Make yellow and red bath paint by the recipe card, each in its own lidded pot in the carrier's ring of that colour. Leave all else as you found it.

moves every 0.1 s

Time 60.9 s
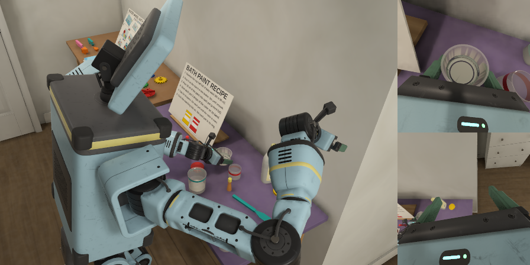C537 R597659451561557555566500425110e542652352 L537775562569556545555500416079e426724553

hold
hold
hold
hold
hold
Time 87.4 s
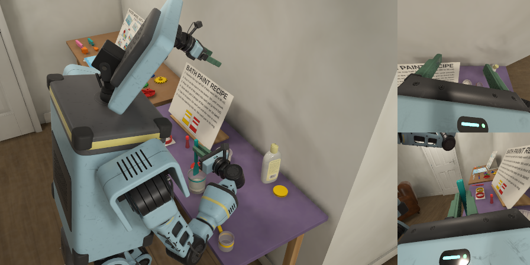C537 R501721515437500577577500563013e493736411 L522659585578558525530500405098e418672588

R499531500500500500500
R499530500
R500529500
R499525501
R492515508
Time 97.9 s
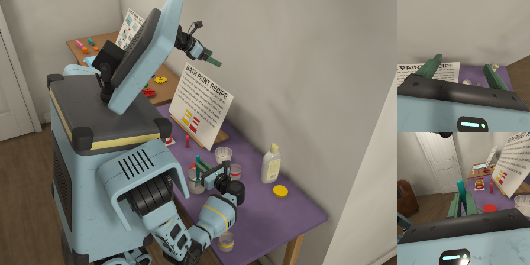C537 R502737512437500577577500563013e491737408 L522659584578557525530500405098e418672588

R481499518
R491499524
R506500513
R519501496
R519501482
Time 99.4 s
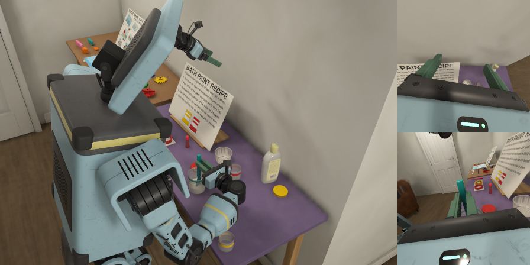C537 R504737511437500578578500563013e492736409 L522659584578558525530500405098e418672588

R481500504e485503501
R482500518
R491499524
R506500513
R519500496
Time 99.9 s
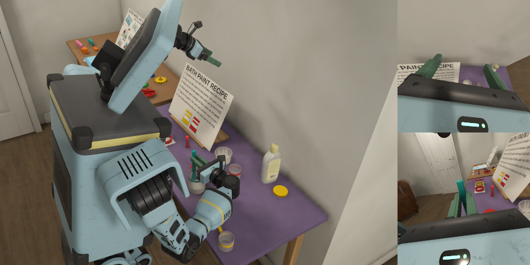C537 R501737518437500577577500563013e489736414 L522659585578558525530500405098e418672588

R519500481
R509500476
R493500487
R481500504
R482500518
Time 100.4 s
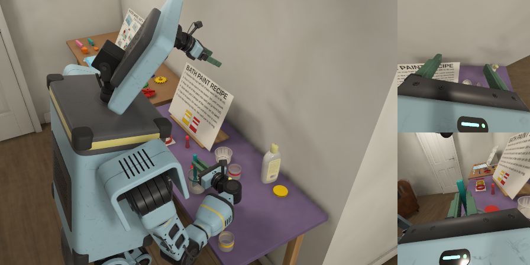C537 R500737514436500577577500564013e489737409 L522659585578558525530500405098e418672588

R490500524
R506500513
R519500496
R519500482
R510500477
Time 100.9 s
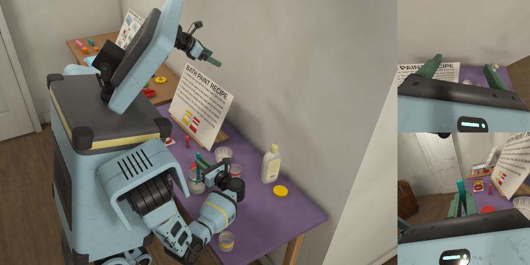C537 R505737514437500577577500563013e492736412 L522659585578558525530500405098e418672588

R494500487
R480500503
R481499518
R491500524
R506500513
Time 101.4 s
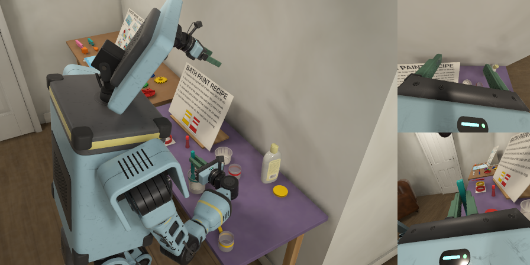C537 R498737519436499577577500564013e488736413 L522659585578557525530500405098e418672588

R519500496
R519500482
R510500477
R494500487
R480500503
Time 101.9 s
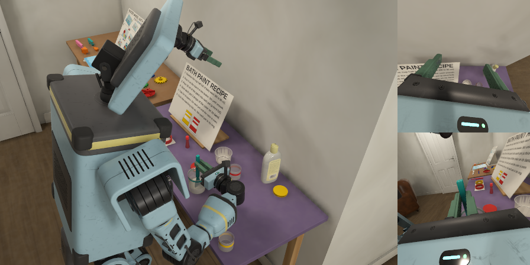C537 R502737512437500577577500563013e490737409 L522659584578558525530500405098e418672588

R481500518
R491500524
R506500513
R519500496
R519500482
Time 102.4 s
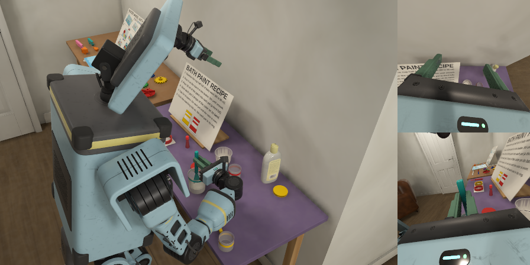C537 R503737517437500577577500563013e491736413 L522659585578558525530500405098e418672588

R510500477
R494500487
R481500502
R483499507
hold
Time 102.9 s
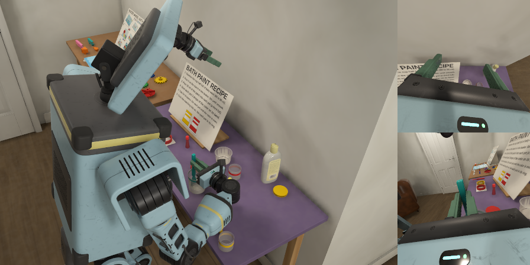C537 R499737513437500577577500563013e488737409 L522659585578557525530500405098e418672588

hold
hold
R497500512
R497500522
R508500513
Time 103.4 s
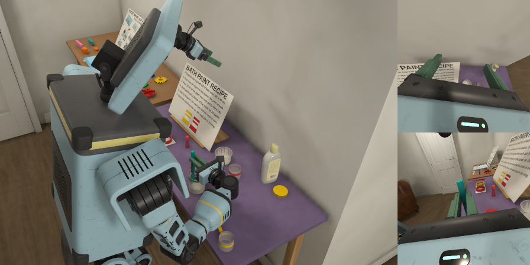C537 R499737519436499577577500564013e489736413 L522659585578557525530500405098e418672588

R520501495
R518501480
R508500476
R492500489
R480500506
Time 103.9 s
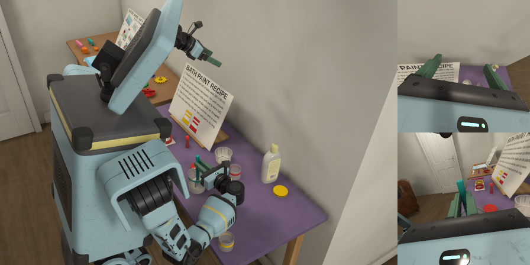C537 R503737511437500577577500563013e490737408 L522659584578557525530500405098e418672588

R481499519
R492499523
R508500511
R520500495
R518501481
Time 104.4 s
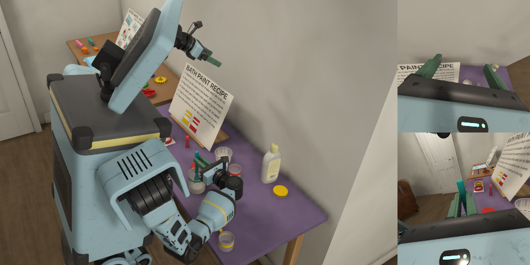C537 R503737516437500577577500563013e491736413 L522659585578558525530500405098e418672588

R508500477
R492500488
R480500505
R482500519
R492499524
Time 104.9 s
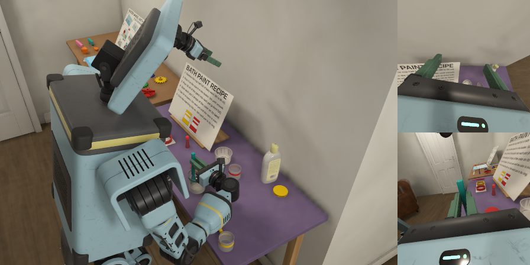C537 R498737517436499577577500564013e488737411 L522659585578557525530500405098e418672588

R508500512
R520500495
R518501480
R508500476
R492500489
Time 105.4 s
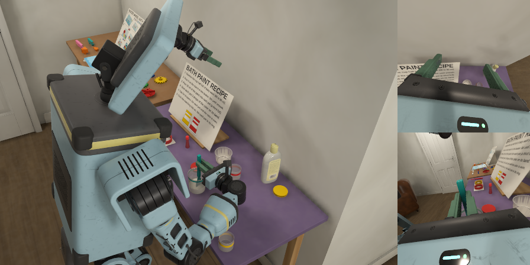C537 R504737511437500578578500563013e492736409 L522659584578558525530500405098e418672588

R480500506
R482499519
R492499523
R508500511
R520501495
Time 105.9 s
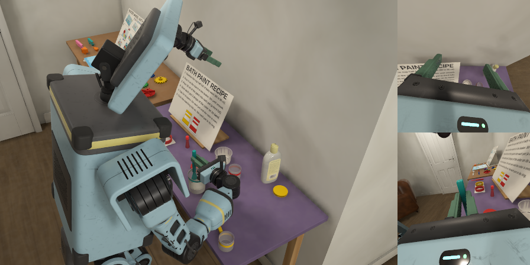C537 R500737519436500577577500564013e490736414 L522659585578558525530500405098e418672588

R518501481
R508500477
R492500488
R480500505
R482499519
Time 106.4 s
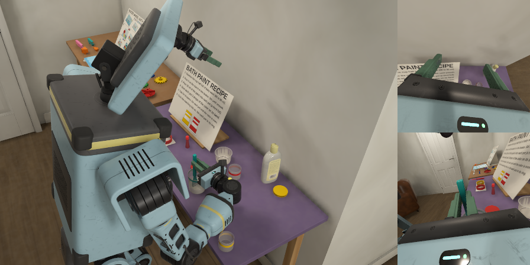C537 R500737513437500577577500563013e489737409 L522659584578558525530500405098e418672588

R492499523
R508500512
R520500495
R518500481
R508501477
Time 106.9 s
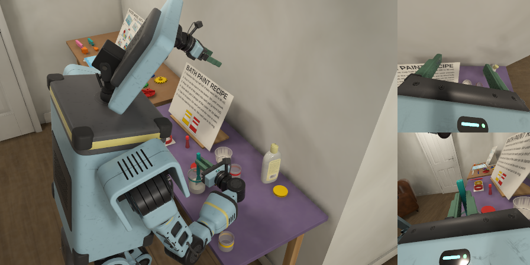C537 R505737513437500577577500563013e492736411 L522659585578558525530500405098e418672588

R492500489
R480500505
R482499519
R492500523
R508500511
